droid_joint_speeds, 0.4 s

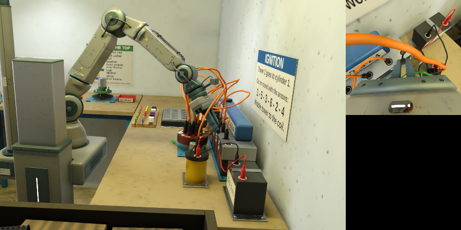R joints 60 27 -43 106 14 18 11, -33 -592 180, -27 -54 -80, -89 45 0, 12. Torso joints 501. Base. Camera -1145 -524 512, 96 8 -26, 9 -99 4

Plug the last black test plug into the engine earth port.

[0.30, 0.16, 0.25, -0.22, 0.10, -0.08, -0.17, 1.00, 0.000, 0.000, 0.000, 0.000]
